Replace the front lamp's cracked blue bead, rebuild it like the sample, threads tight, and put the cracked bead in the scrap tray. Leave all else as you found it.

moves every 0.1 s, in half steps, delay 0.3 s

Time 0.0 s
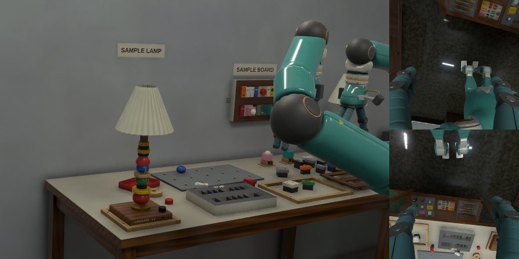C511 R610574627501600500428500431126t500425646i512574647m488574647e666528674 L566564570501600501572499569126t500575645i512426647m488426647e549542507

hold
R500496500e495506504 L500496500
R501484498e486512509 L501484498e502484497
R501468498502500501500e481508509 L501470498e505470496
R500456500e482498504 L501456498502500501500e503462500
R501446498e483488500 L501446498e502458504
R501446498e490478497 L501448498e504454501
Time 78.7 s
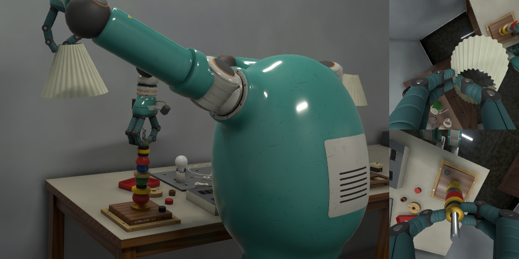C511 R470595655500600499457500410019t500480629i512516630m488517630e527539703 L416523610479598498597521509000t500508645i512494646m488494646e446503549

R500498500503390500500
R500498500500396500500t500514493i500488494m500488494
R500498500500432500500t500505498i500496498m500495498
R500500500500470500500t500499500i500501500m500501500
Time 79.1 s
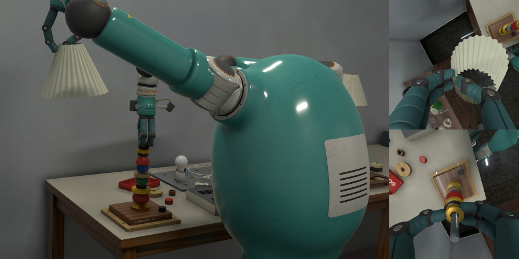C511 R470595655500600500536500407019t500481629i512516630m488517630e527539702 L416523610479598498597521509000t500508645i512494646m488494646e446502549

Rt500498500i500502500m500502500
R500500500500498500500t500497500i500503500m500503500
Rt500496500i500503500m500504500
Rt500493501i500508500m500508500
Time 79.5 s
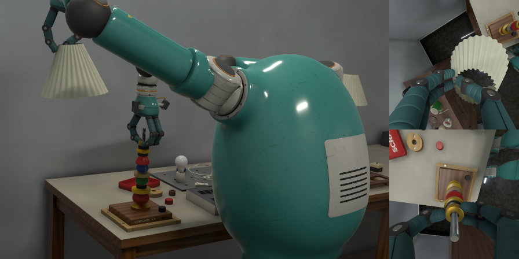C511 R470594655500600500571500429021t500479630i512518631m488517631e527539702 L417523610479598498597521509000t500508645i512494646m488494646e446502549

Rt500496500
Ri500505500m500504500
hold
R500500500500508500500
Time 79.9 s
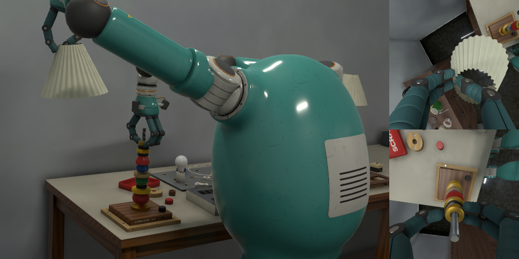C511 R470595655500600500571500430033t500473630i512523631m488523631e527539702 L416523610479598498597521509000t500508645i512494646m488494646e446502549

R500500500500548500500
R502500501500590500500e500496500 Lm500505498
R502500501500610500500
R502500501500612500500
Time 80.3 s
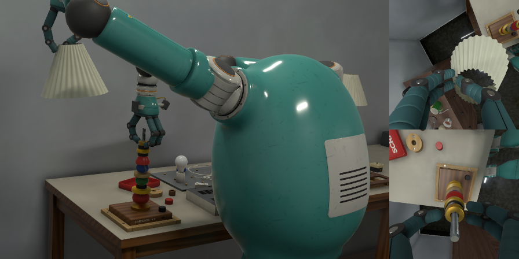C511 R470594655500600500567500425036t500473629i512526631m488526631e527539702 L416523610479598498597521509000t500508645i512494646m488494646e446502549

R501500498498614499500
R501500498497614500500e500498503
R501500498499616502500
R500500500500614500500
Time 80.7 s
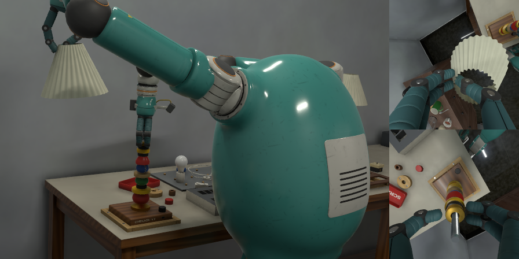C511 R470595655500600500493500400036t500473629i512526631m488526631e527539702 L417523610479598498597521509000t500508645i512494646m488494646e446502549

R501500498498614499500
R501500498498614499500
R500500500500614500500e500496500
R498500499499614502500
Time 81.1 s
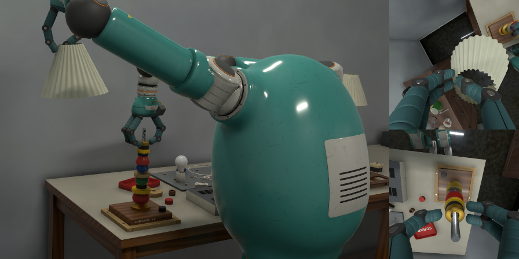C511 R470595655500600500426500432036t500473629i512526631m488526631e527539702 L417523610479598498597521509000t500508645i512494646m488494646e446502549

R498500499499614502500
R500500500498614499500
R500500500498614499500e498498499
R498500499500616500500t500505500i500496500m500495500
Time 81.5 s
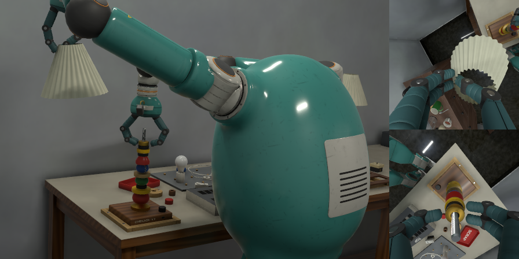C511 R470595655500600500402500521036t500473629i512526631m488526631e527539702 L416523610479598498597521509000t500508645i512494646m488494646e446503549

R498498499500616500500t500506500i500495500
R498500499499610502500i500495500m500495500
R500500500499586502500t500503500i500495500m500495500
R500500500500558500500i500495500m500495500
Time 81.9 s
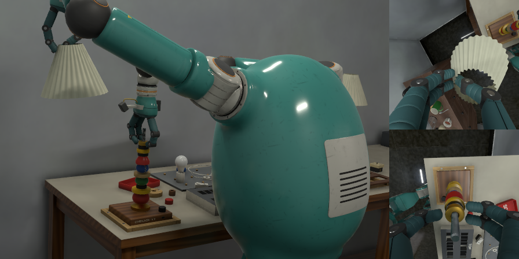C511 R470595655500600500452500588033t500475629i512525631m488524631e527540702 L416523610479598498597521509000t500508645i512494646m488494646e446503549

R500500500500530500500t500502500i500495500m500495500e501494498
Rt500500499i500498499m500498499
Rt500506496i500495497m500493496
Rt500512493i500490495m500489494
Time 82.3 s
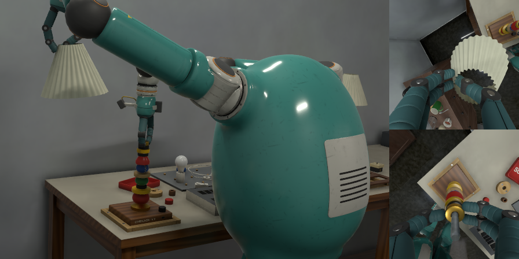C511 R470595655500600500507500600024t500478630i512519631m488519631e527541702 L417523610479598498597521509000t500508645i512494646m488494646e446503549

Rt500513492i500489494m500488493
Rt500514493i500488495m500487494
hold
Rt500511495i500490496m500488496
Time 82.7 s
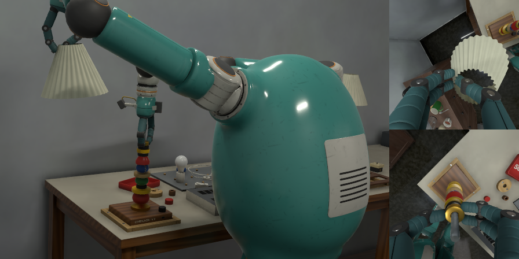C511 R470595655500600500508500600021t500480628i512518630m488518630e527540702 L416523610479598498597521509000t500508645i512494646m488494646e446502549

R500498500500492500500t500509496i500492497m500491497
R500498500500452500500i500491496m500490496
R500498500500408500500
R501500498500386500500
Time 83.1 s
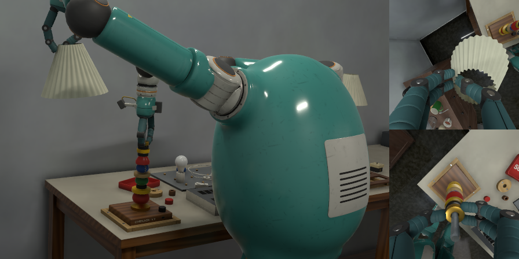C511 R470595655500600500508500600020t500480628i512517630m488518630e527540702 L416523610479598498597521509000t500508645i512494646m488494646e446502549

R501500498503382500500
R500498500503384500500t500511495m500489495e499492502
R500498500500384500500t500512494i500489495m500488494
R500498500500382500500t500514492i500488494m500487493
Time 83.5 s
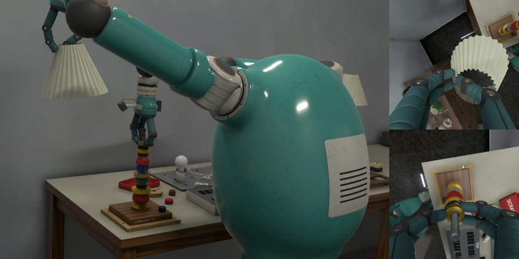C511 R470595655500600500453500588020t500480629i512518630m488518631e527540702 L417523610479598498597521509000t500508645i512494646m488494646e446502549

R500498500502382501500
R500500500502382501500e501494498
R500498500501384498500
R500498500501384498500
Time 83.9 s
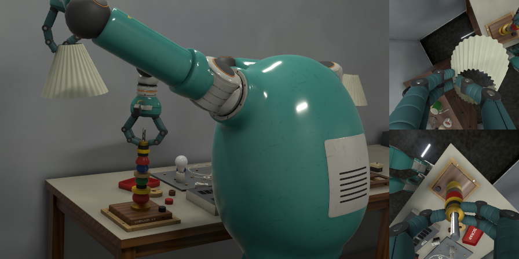C511 R470595655500600500400500510020t500480629i512517630m488517631e527540702 L416523610479598498597521509000t500508645i512494646m488494646e446503549

R500498500500382500500
R500498500502382501500t500512494i500490495m500488494
R500498500502382501500t500513493i500489494m500487494e500492500
R500498500503384500500
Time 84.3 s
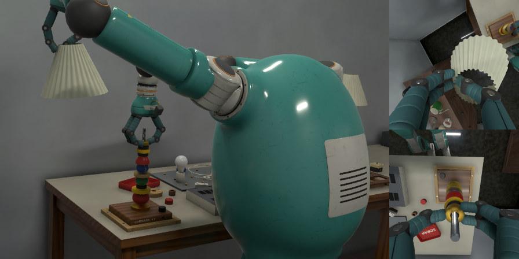C511 R470595655500600500428500430020t500480629i512517630m488517630e527539702 L416523610479598498597521509000t500508645i512494646m488494646e446502549

R500498500503384500500
R500498500500382500500t500512494i500490495m500488494
R498498499500382500500t500513493i500489495
R498498499502384501500m500487494e498494499
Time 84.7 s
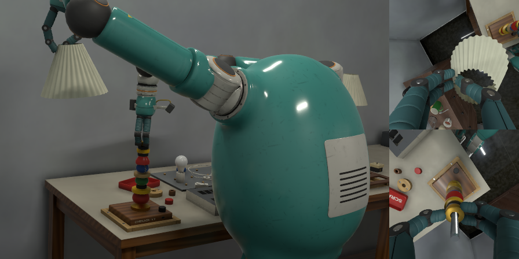C511 R470594655500600500507500400020t500480629i512517630m488517631e527539702 L416523610479598498597521509000t500508645i512494646m488494646e446502549

R498498499502384501500
R498498499502382501500
R498500499500382500500
R500500500501384498500
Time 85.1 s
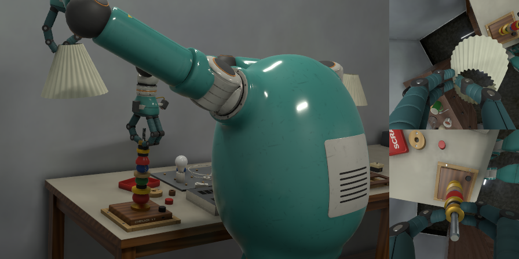C511 R470594655500600500581500441020t500480629i512517630m488517631e527539702 L417523610479598498597521509000t500508645i512494646m488494646e446502549

R500498500502390501500t500510495i500491496m500490495e498492499
R498498499502428501500t500504499i500497499m500496499
R500500500500468500500t500499500i500501500m500501500
R500500500500490500500t500498500i500502500m500502500
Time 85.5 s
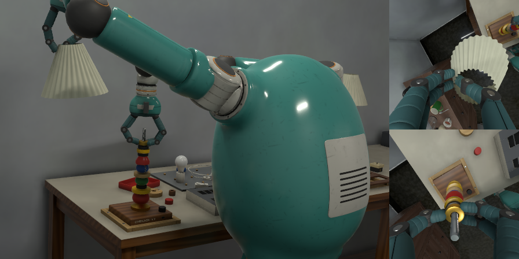C511 R469594655500600500597500524020t500480629i512517630m488517631e527539702 L417523610479598498597521509000t500508645i512494646m488494646e446502549

Rt500497499i500503499m500503499
Rt500496500i500504500m500504500
Rt500493501i500507500m500507500
Rt500496500m500506500
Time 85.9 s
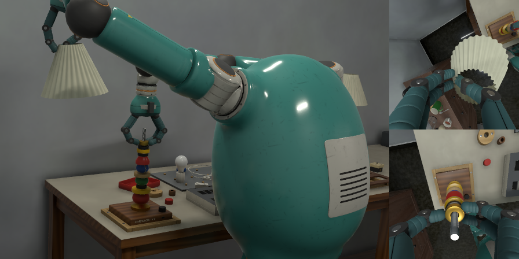C511 R469594655500600500588500547024t500478630i512519631m488519631e527538702 L417523610479598498597521509000t500508645i512494646m488494646e446502549

Ri500504500m500504500
Ri500501500m500501500
R500500500500508500500
R500500500500548500500
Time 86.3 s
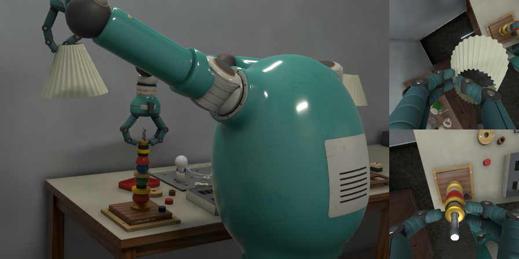C511 R469594655500600500588500547036t500472630i512525631m488526631e527538702 L416523610479598498597521509000t500508645i512494646m488494646e446502549

R500500500500590500500
R500500500500608500500
R500500503497612500500e500498503
R500500503497614500500
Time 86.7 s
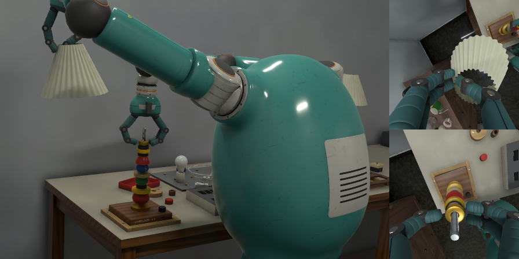C511 R469594655500600500597500524036t500472629i512526631m488526631e527539702 L416523610479598498597521509000t500508645i512494646m488494646e446502549

R502500501500614500500
R503500500500614500500
R501500498498614499500
R500500500498614499500e500496500
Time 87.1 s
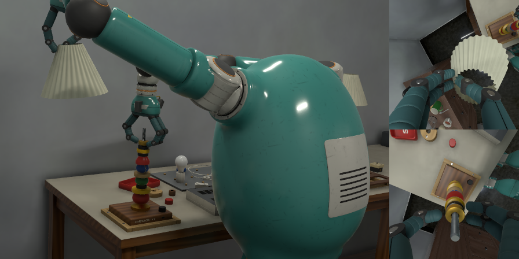C511 R469594655500600500588500453036t500472629i512526631m488526631e527539702 L416523610479598498597521509000t500508645i512494646m488494646e446502549

R500500500500614500500
R502498501500614500500
R501500498497614500500
R501500498499614502500
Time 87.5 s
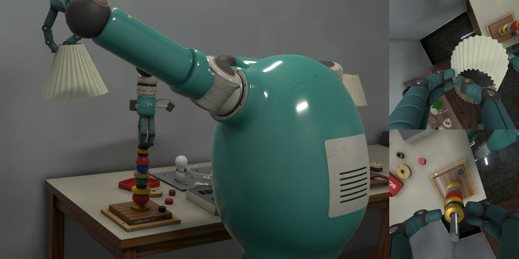C511 R470594655500600500512500401036t500472629i512526631m488526631e527539702 L416523610479598498597521509000t500508645i512494646m488494646e446502549

R501500498500614500500e500496500
R501500498498614499500
R500500500498614499500
R498500499500612500500
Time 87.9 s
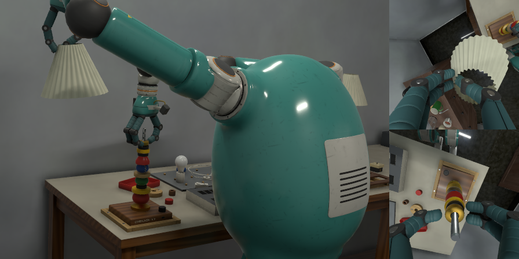C511 R470594655500600500434500425036t500472629i512526631m488526631e527540703 L417523610479598498597521509000t500508645i512494646m488494646e446502549

R498500499500612500500e498498499
R498500499499614502500
R500500500499614502500
R500500500497614500500
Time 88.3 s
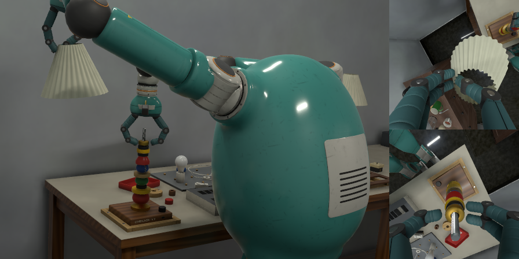C511 R470594655500600500400500500036t500472629i512526631m488526631e527540702 L417523610479598498597521509000t500508645i512494646m488494646e446503549

R500500500498614499500t500505501i500496500m500495500e500498497
R498500499500614500500t500506501i500495500
R498500499500608500500t500505500i500495500m500495500
R500502500498586499500t500503500i500495500m500495500
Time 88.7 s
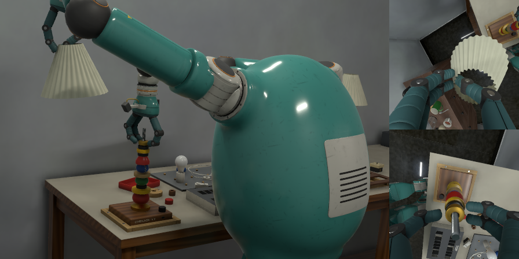C511 R470594655500600500434500575036t500473629i512526631m488526631e527540702 L417523610479598498597521509000t500508645i512494646m488494646e446503549

R499500502500558500500t500502500i500495500m500495500
R500500500500530500500t500502500i500495500m500494500
Rt500498500i500495500m500500499
Rt500501498i500498499m500497498
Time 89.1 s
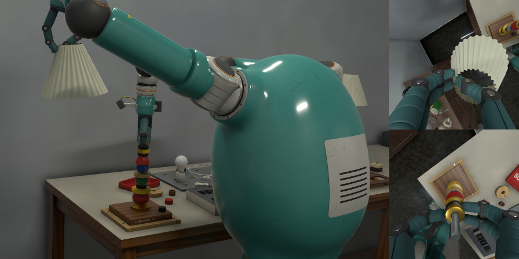C511 R470594655500600500499500600025t500478630i512520631m488520631e527540702 L416523610479598498597521509000t500508645i512494646m488494646e446503549

Rt500507496i500494497m500493496
Rt500513493i500490494m500488494
Rt500514493i500488494m500488494
Rt500511495i500490496m500489496
Rt500510496m500490496
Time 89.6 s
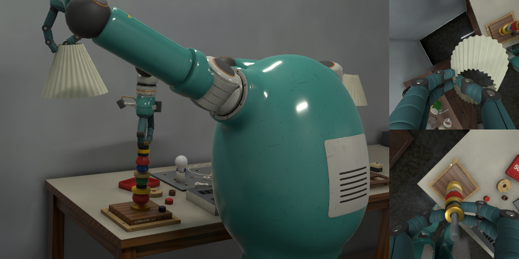C511 R470594655500600500507500600020t500480628i512517630m488517630e527540702 L416523610479598498597521509000t500508645i512494646m488494646e446503549

Rt500511494i500489495m500489495
Rt500513493i500488494m500487494
hold
R500498500500492500500
R501498498500452500500
R501498498502408501500e502492501
R501498498502388501500
R501498498500384500500
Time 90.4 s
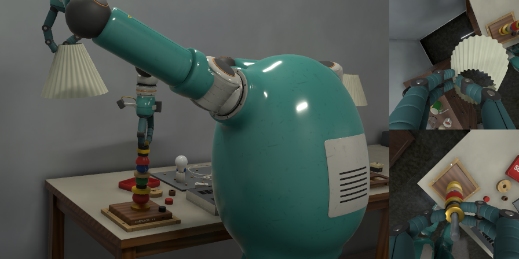C511 R470594655500600500505500600019t500481629i512516630m488517630e527540702 L416523610479598498597521509000t500508645i512494646m488494646e446503549

R501498498500384500500
R501498498500384500500e500494503
R501498498502382501500
R503498500502382501500
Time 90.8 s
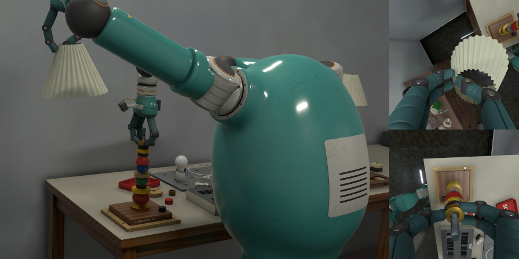C511 R470594655500600500435500576019t500481629i512516630m488517631e527540702 L416523610479598498597521509000t500508645i512494646m488494646e446502549

R503498500503382500500
R500498500503384500500
R500498500500384500500e500494500
R502498501500382500500
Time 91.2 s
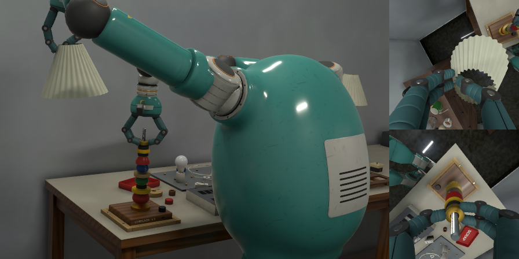C511 R470594655500600500400500510019t500481629i512516630m488517631e527539703 L416523610479598498597521509000t500508645i512494646m488494646e446503549

R502498501503382500500
R500498500503384500500
R500498500500384500500
R500498500500382500500e502494501
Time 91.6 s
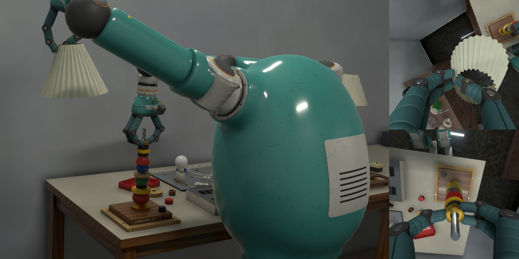C511 R470594655500600500436499423019t500481629i512516630m488517631e527539703 L416523610479598498597521509000t500508645i512494646m488494646e446503549

R500498500502382501500
R500498500502384501500
R499498502502384501500
R499498502503384500500
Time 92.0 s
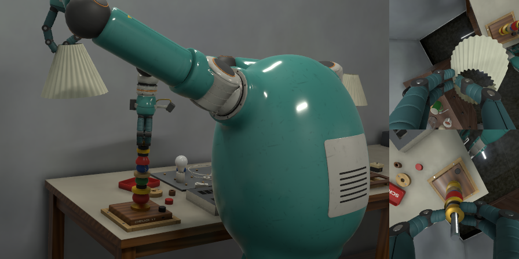C511 R470594655500600499518499402019t500481629i512516630m488517631e527539703 L416523610479598498597521509000t500508645i512494646m488494646e446503549

R500498500503382500500e500494497
R500498500502384501500
R500498500500384500500
R500498500500390500500t500510495i500491496m500490495
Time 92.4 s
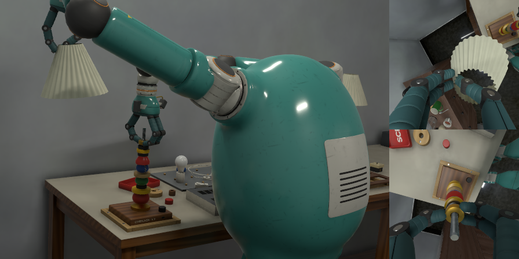C511 R470594655500600500587500450019t500481629i512516630m488517631e527539702 L416523610479598498597521509000t500508645i512494646m488494646e446503549

R500498500500426500500t500504499i500497499m500496499
R499498502502468501500t500499500i500501500m500501500
Rt500498500i500502500m500502500
R500500500500498500500t500497499i500503499m500503499
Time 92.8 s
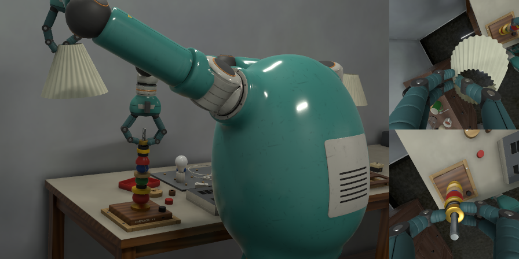C511 R470594655500600500595500532019t500480629i512516630m488517631e527539702 L416523610479598498597521509000t500508645i512494646m488494646e446502549

Rt500496499i500504499m500504499
Rt500493500i500508500m500508500
Rt500496500m500507500
Ri500504500m500504500
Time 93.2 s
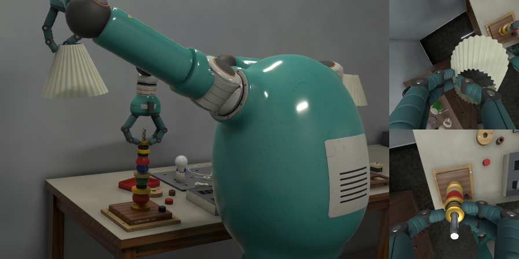C511 R469594655500600500589500546024t500478630i512519631m488519631e527539702 L417523610479598498597521509000t500508645i512494646m488494646e446502549

hold
R500500500500508500500
R500500500500548500500e500494500
R500500500500590500500
